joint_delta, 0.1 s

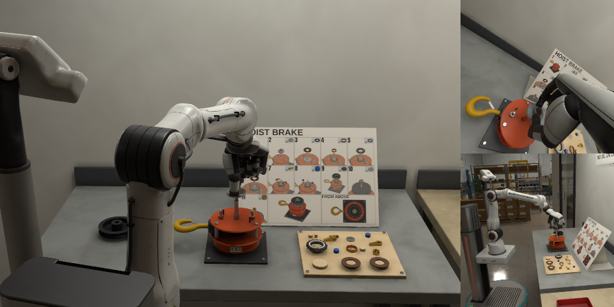R joints 5 -2 104 -4 48 -26, 630 -4 993, 0 0 -100, 100 8 0, 7, tips 24 46 154, 25 85 156, 9 64 89, -14 61 80, -31 59 72. Torso joints 357. Base. Camera -734 -374 1648, 90 26 -36, 27 -96 0

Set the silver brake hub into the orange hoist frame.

R500504528516462503493t502511496i502490496m500500500r500500500l501500500 B500500500
